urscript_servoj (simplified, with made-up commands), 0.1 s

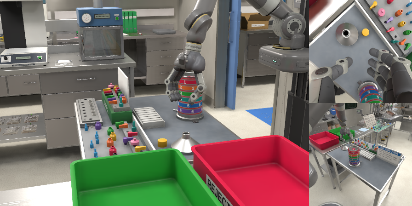R joints 8 48 49 97 -66 52 89, 634 283 165, 21 10 -97, 76 -64 10, 41, tips 0 -33 176, 30 31 178, 0 31 178, -30 31 178. Torso joints 885. Base. Camera 962 1497 539, -17 -94 -30, -98 18 -1
servoj([0.1443, 0.8365, 0.8559, 1.6865, -1.1598, 0.9151, 1.5447])
rq_move(187)
set_thumb([0.000, -0.033, 0.176])
set_index([0.030, 0.031, 0.178])
set_middle([0.000, 0.031, 0.178])
set_ring([-0.030, 0.031, 0.178])
set_torso([0.885])
set_base([0.000, 0.000, 0.0000])

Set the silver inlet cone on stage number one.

servoj([-0.0367, 0.9652, 0.7943, 1.4564, -1.1817, 1.1222, 1.5097])
rq_move(186)
set_middle([0.000, 0.030, 0.178])
